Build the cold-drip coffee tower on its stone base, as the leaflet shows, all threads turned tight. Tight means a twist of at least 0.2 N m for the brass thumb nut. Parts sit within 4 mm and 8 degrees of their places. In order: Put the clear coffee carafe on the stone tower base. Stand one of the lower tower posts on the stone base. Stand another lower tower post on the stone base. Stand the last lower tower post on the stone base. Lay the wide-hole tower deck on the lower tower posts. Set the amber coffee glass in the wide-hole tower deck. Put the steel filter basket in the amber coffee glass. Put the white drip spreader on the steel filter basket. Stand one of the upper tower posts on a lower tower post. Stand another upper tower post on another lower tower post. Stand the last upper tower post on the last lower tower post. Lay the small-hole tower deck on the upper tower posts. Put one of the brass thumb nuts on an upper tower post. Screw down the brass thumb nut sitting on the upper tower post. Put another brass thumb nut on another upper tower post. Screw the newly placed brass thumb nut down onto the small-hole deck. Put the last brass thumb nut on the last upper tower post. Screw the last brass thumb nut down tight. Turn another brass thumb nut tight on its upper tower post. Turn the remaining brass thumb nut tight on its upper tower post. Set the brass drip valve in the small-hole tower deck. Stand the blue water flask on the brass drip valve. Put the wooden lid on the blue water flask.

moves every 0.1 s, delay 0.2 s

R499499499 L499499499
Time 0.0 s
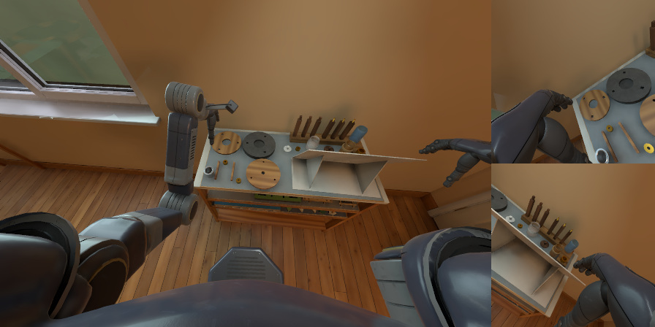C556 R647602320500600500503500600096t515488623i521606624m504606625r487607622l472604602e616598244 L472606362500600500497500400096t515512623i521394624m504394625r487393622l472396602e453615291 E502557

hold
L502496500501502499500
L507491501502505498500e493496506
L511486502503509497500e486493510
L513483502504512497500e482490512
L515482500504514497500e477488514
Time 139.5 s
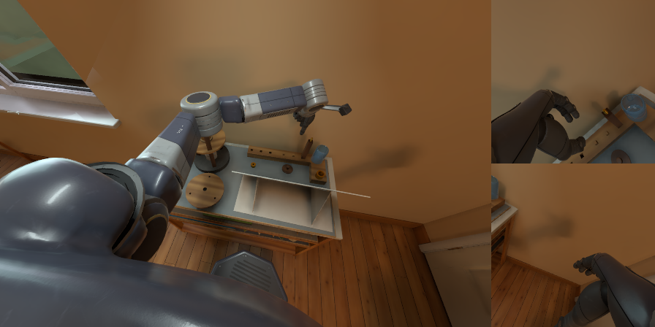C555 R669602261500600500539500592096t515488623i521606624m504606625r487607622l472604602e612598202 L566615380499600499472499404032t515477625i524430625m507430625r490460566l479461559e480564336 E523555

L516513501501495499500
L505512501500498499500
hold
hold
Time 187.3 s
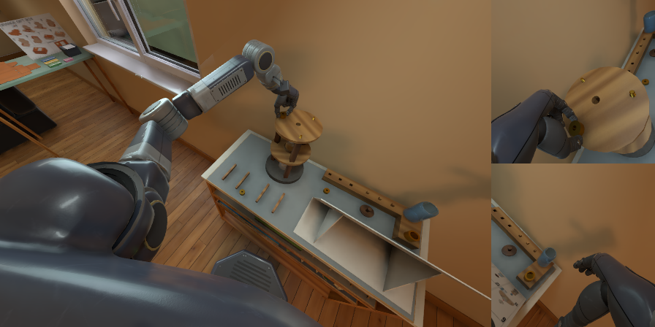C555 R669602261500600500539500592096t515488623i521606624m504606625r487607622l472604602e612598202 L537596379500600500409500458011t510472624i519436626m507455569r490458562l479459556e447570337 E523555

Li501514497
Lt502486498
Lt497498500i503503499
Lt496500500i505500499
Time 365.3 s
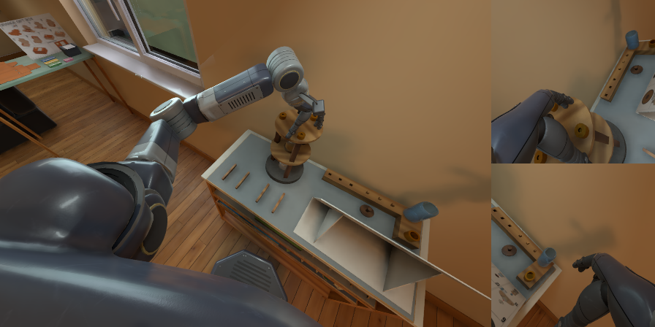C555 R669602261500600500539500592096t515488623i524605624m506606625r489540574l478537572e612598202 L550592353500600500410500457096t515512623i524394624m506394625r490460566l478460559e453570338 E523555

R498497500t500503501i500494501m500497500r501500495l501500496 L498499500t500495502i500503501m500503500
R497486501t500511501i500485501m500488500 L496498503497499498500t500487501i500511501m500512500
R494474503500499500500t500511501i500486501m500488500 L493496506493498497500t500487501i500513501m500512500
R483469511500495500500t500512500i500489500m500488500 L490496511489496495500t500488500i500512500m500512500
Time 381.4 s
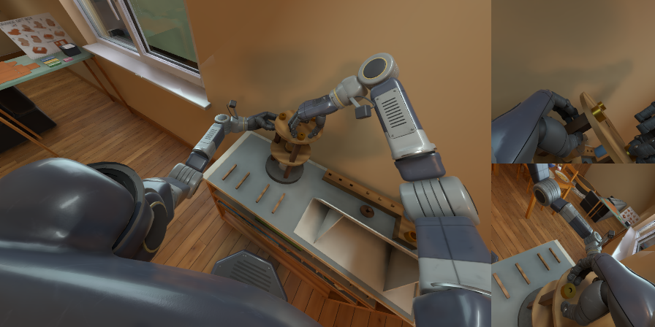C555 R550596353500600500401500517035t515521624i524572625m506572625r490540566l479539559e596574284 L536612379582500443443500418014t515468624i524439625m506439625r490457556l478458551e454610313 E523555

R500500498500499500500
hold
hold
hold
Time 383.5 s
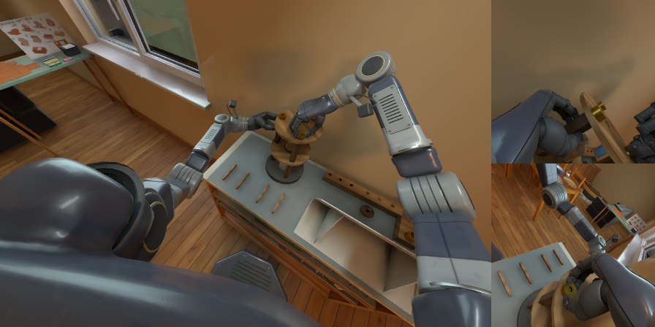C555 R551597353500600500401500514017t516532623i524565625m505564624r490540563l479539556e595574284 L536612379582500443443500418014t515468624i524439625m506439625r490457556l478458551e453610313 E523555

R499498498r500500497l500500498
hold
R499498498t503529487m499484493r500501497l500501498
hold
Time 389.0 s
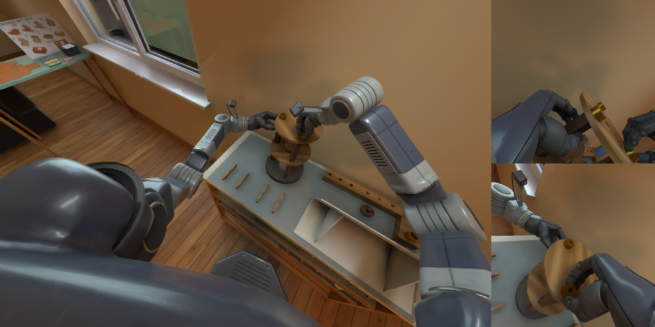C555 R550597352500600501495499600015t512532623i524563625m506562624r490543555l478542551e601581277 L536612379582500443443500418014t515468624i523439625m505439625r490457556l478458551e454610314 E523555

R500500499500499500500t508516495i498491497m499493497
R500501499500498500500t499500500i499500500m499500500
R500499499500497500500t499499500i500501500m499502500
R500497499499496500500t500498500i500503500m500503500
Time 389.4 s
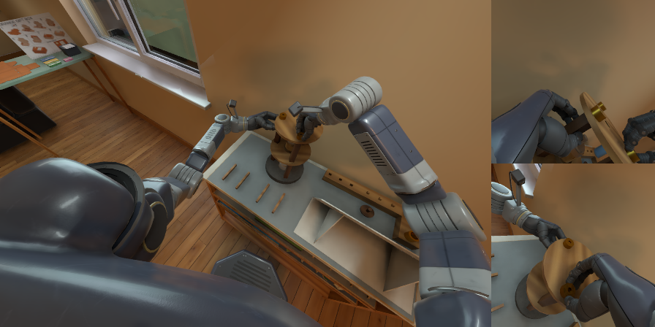C555 R550597352500600500494499600016t512531623i524564625m506562624r490543555l478542551e602582276 L536612379582500443443500418014t515468624i523439625m505439625r490457556l478458551e454610314 E523555

Rt501497500i500504500m500504500
Rt502492500i500507500m500507500r500499502l500499501
Rt503493500i500505500r500498506l501498505
Rt503495501m500505501r500499504l500499503
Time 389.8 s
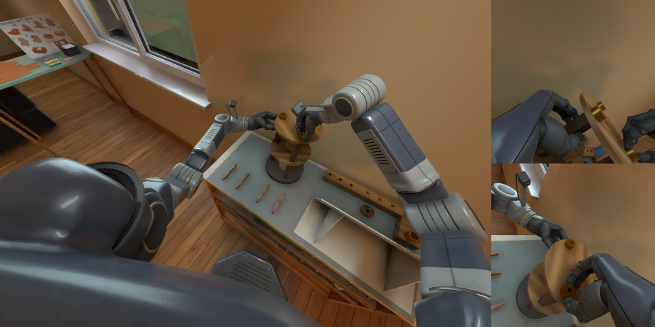C555 R550596352500600499490501599023t511528623i524567625m506566624r490543556l478542551e602581276 L536612379582500443443500418014t515468624i523439625m505439625r490457556l478458551e454610313 E523555

R500499498501499500500r500497504l501498505
R500499498501496500500r500499505l500500503
R500500499500493500500
R500500499500489500500l500500502
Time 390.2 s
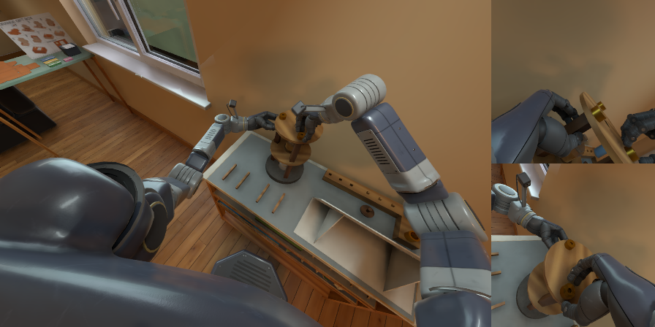C555 R550596352500600500488500599035t514522624i524572625m506572625r490540561l478540556e602581276 L536612379582500443443500418014t515468624i523439625m505439625r490457556l478458551e454610313 E523555

R500500499500486500500r500500502
R500500499500485500500
R499500498500485500500l500500501
R499500498500486500500
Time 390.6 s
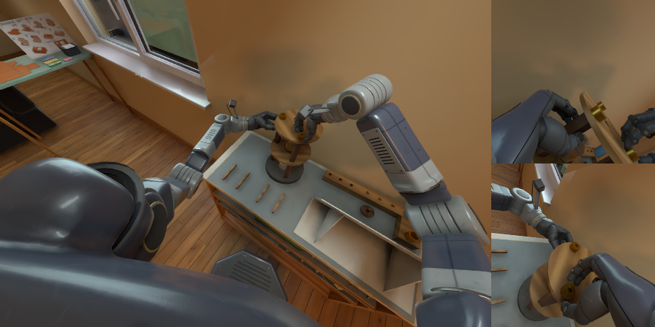C555 R550596352500600500471500596035t514522624i524572625m506572625r490540565l478540558e603582275 L536612379582500443443500418014t515468624i523439625m505439625r490457556l478458551e454610314 E523555

R500500499500488500500e502498499
R500500499500492500500l501499501
R500499499500495500500
R500499499500497500500
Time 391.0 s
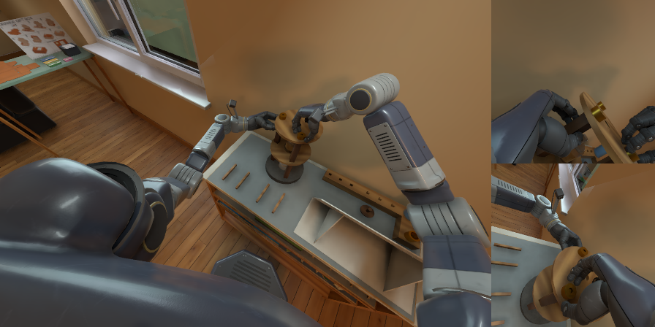C555 R550596352500600500452500588035t514522624i524572625m506572625r490540566l478540559e604582275 L536612379582500443443500418014t515468624i523439625m505439625r490457556l478458551e454610313 E523555

hold
Lt502475490m500512495
hold
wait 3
R500500499
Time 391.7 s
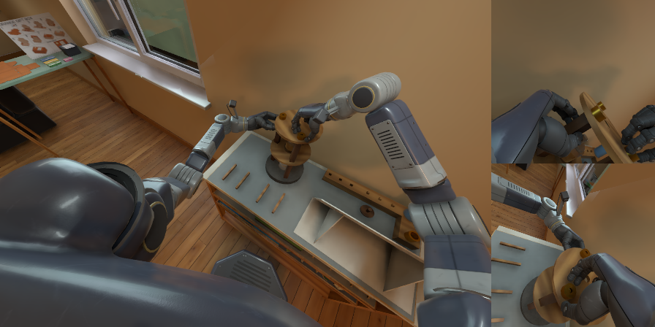C555 R550597352500600500449500586035t514522624i524572625m506572625r490540566l479539560e603581275 L536612379582500443443500418014t514468624i523439625m506439625r490457556l478458551e454610314 E523555

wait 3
Rt501509500i500493500m500492500 Lt501476491i499515495m500511495
Rt501512500i500489500m500488500
Ri500489500
Rt500507498i500498499m500497498r500500499l500500499
Rt502520492i499494497m500493495r500500498l500500498 Lt501477491i497513495m500510495
Rt503532486i498488495m500487493r500500497l501500497 Lt501478492m500510496
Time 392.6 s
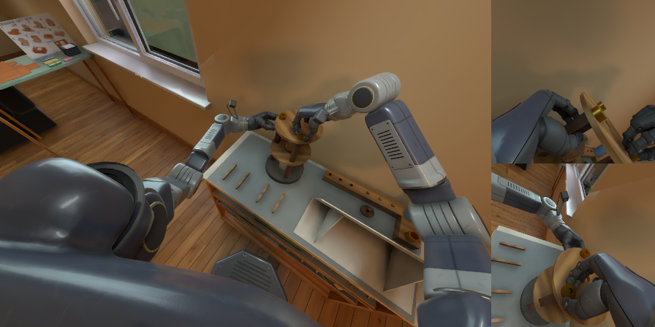C555 R550597352500600500449500586020t515528625i524563626m506564626r490540566l479539560e603581275 L536612379582500443443500418014t514468624i524439626m506439625r490457556l478458551e454610313 E523555

Rt504532486i497486495m499485493r500500497 Lt501479492m500509496
Ri497484495m499484493r500500497l501501497
Rt503531487r500500497
Rr500500497l500500498 Lt501477491m499510496
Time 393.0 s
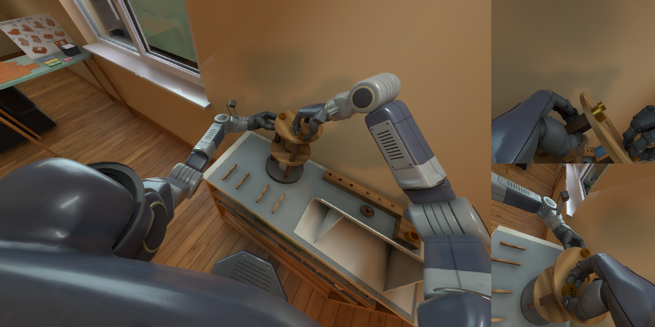C555 R550597352500600500449501586017t516532624i524564625m505564624r490540563l479539557e603582275 L536612379582500443443500418015t515468624i523439625m507439625r490457556l478458551e453610313 E523555

Rt503531486r500500497l500500498
Lt502476491i498514495
Rr500501497l500501498 Lm499511495
R500500499
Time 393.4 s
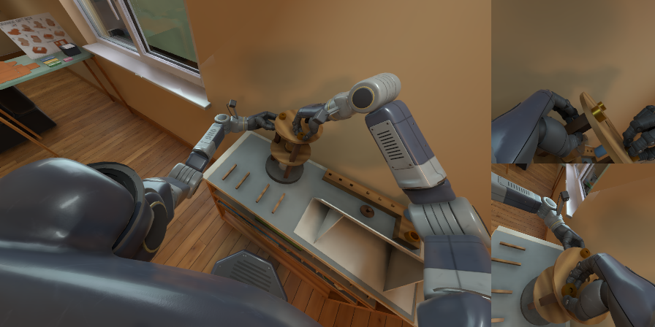C555 R550597352500600500449500586017t515532624i524564625m505563624r491540559l479540553e603582275 L536612379582500443443500418014t515468624i524439625m506439625r490457556l478458551e453610313 E523555

R500502499
R500503499r499501499l500501499
R500502499
R500501499500504500500
R500501499500510500500r500502499l500501499
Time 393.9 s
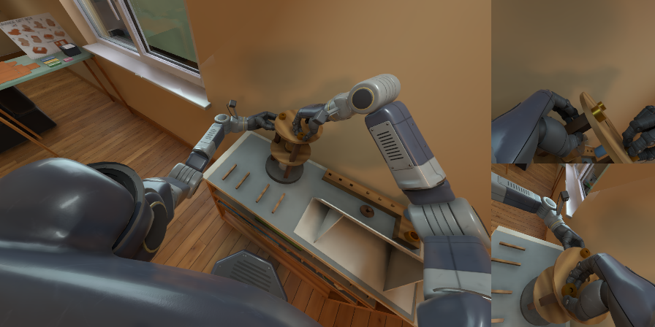C555 R550597353500600500449500586017t515532624i524564625m505563624r490541557l478541552e603582275 L536612380582500443443500418014t515468624i524439625m506439625r490457556l478458551e454610314 E523555

R500502499500515500500
R500502499500516500500
R500501499500517499500
R501501499499517499500e498496504
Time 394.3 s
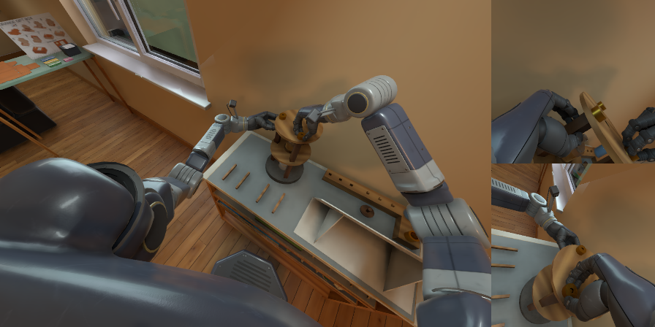C555 R550597352499600501466499594016t511532623i524562625m505564625r490543556l478542551e603583275 L536612380582500443443500418014t515468624i524439625m506439625r490457556l478458551e454610314 E523555

R501501499500513500500t510532486
R501501499500507500500
Rt514531487m500483493
hold
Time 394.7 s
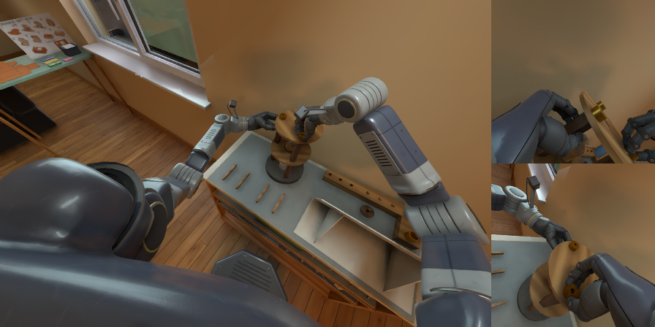C555 R550597352499600501483499599015t508532623i524561625m506564625r490543556l478542551e603582275 L536612379582500443443500418014t515468624i524439625m506439625r490457556l478458551e454610314 E523555

hold
R501501499500503499500t515532486
R501501499500505500500
R501501499499504500500
Rt516532485
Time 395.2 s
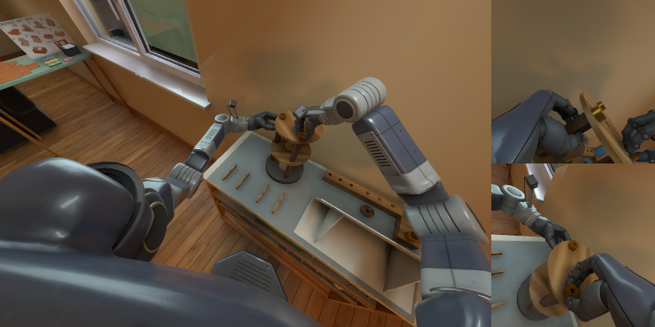C555 R550597352500600501487499599016t509532623i524561625m506564625r490543556l478542551e602582276 L536612380582500443443500418014t515468624i524439626m506439625r490457556l478458551e454610314 E523555

hold
Rt517532485i497486494
Rt514525491i497490496m499487495
R501502499500499500500t505509498i499496499m500495498
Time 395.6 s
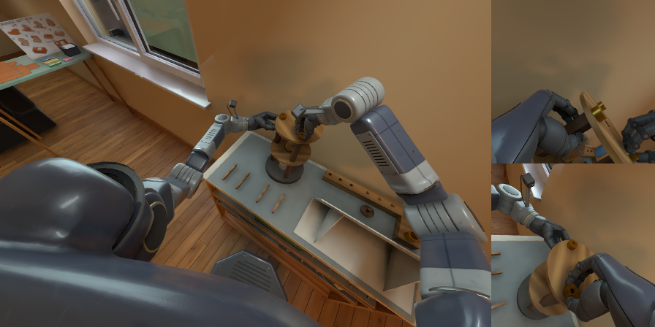C555 R550597352500600500487500599015t509532623i525561625m507564625r490543556l478542551e602582276 L536612380582500443443500418014t515468624i524439626m506439625r490457556l478458551e454610314 E523555

R501502499500497500500t499499500i500501500m500501500
R501500499500497500500t500498500i500502500m500502500
R501499499499497500500t500497500i500504500m500503500
R501498499t501497500i500504500m500504500
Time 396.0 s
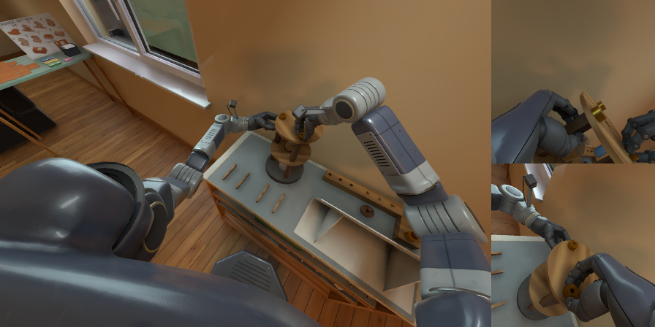C555 R550597352500600501484499599018t508530623i525562625m507566625r490543556l478542551e602582276 L536612379582500443443500418015t515468624i524439625m506439625r490457556l478458551e454610314 E523555

Rt504491500i500509500m500507500r500500503l501498502
Rt505493501i499507501m500504501r500499504l500499503
Ri499504501m500502500r500498507l500499504
Rt503498501i499502501m500501500r500499504l500499503
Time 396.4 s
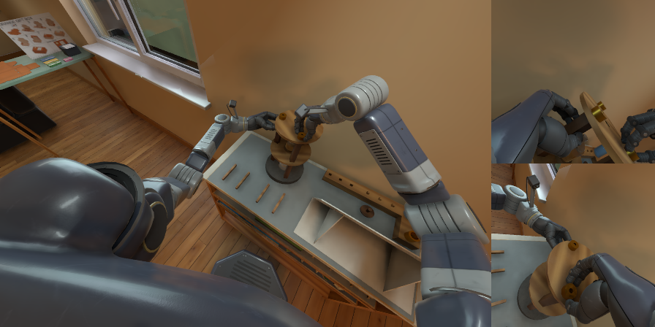C555 R550597352500600500482500598031t510524623i525569625m507571625r490543557l478541552e602582276 L536612379582500443443500418015t515468624i524439625m506439625r490457556l478458551e454610313 E523555

Rr500501504l501497504
Rr500500502l501498503
Rt501500500r500500502l501500504
R500498499500499500500l500500502
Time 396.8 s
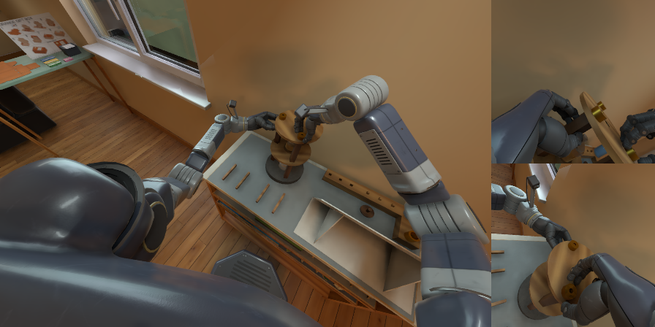C555 R550597352500600500482500598037t514521625i524573626m507573625r490542563l479539557e602582276 L536612379582500443443500418015t515468624i524439625m506439625r490457556l478458551e454610313 E523555

R502490502501498500500r500499501
R506483508501495500500r500499501l500500501
R514485518500490500500
R521491527500485500500r500500501
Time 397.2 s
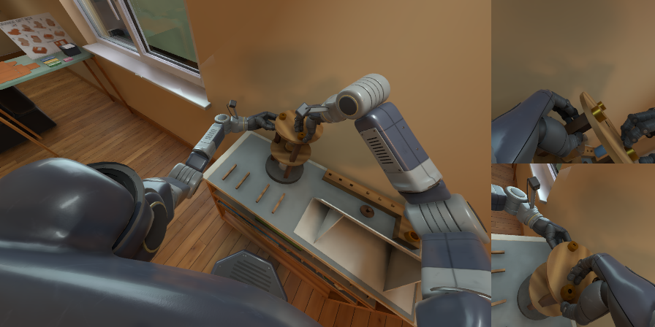C555 R551594353500600500479500598037t515521625i524573626m507573625r490541565l479539559e602579277 L536612379582500443443500418015t515468624i524439625m506439625r490457556l478458551e454610314 E523555

R524493531500483500500
R523493531500483500500
R521493528501484500500e490479515
R519495525501486500500e488479514
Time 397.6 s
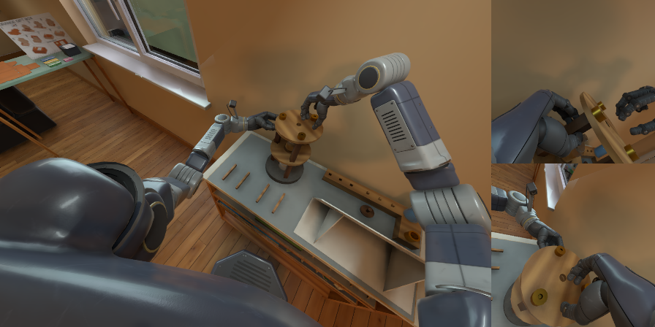C555 R560590366500600499458501591037t515521625i524573626m507573625r490541566l479539560e600573281 L536612379582500443443500418015t515468624i524439625m506439625r490457556l478458551e453610313 E523555

R514501517501491500500
R507508508501495499500 Lt503476491m500510496
R503507502
hold
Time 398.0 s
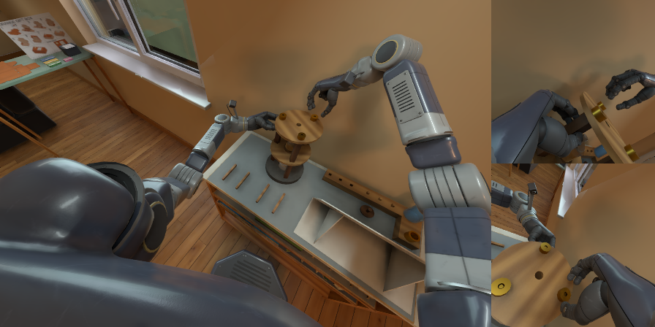C555 R567589376500600500442500582037t515521625i524573626m507573625r490541566l479539560e596567286 L536612379582500443443500418015t515468624i524439625m506439625r490457556l478458551e454611313 E523555

R501500498500500500500
hold
R500499498
Rt500501500i500499500m500499500 Lt503477492
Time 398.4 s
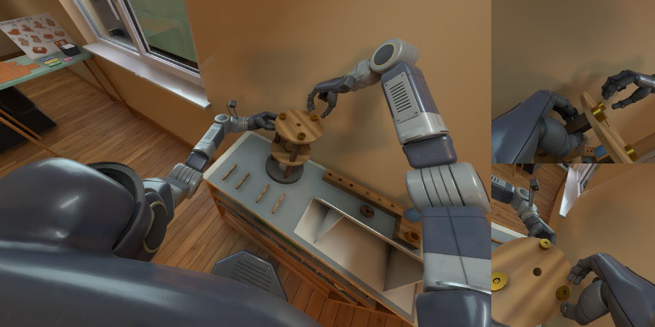C555 R567591376500600500441500581037t515521625i524573626m507573625r490541566l479539560e596567286 L536612379582500443443500418015t515468624i524439625m507439625r490457556l478458551e453611313 E523555

R500501499500497500500
R499503499500495500500
R499506499500494500500
R499509498500495500500
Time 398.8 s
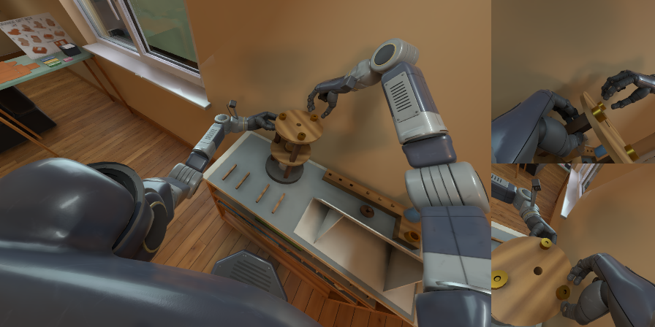C555 R567592376500600500438500579035t515521625i524572626m507572625r490541566l479539560e595567286 L536612379582500443443500418015t515469624i524439625m507439625r490457556l478458551e453610313 E523555

R499510498 Lt503478492i498513495m499509496
R500509498
R501506498 Lm499508496
hold
